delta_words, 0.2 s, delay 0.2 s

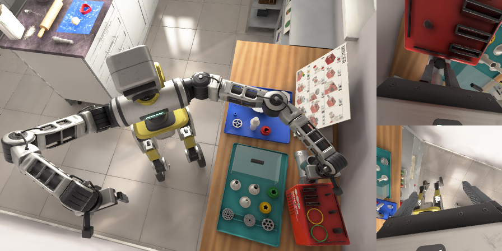R -339 816 96, 0 100 0, -95 0 -31, 110. L 429 1058 226, 1 100 -2, -100 1 -5, 26. Base. Camera 2076, -8 90 42, 100 9 0

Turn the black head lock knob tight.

R right 0 L right 2 near 2 cw 35 close 26 B500500500
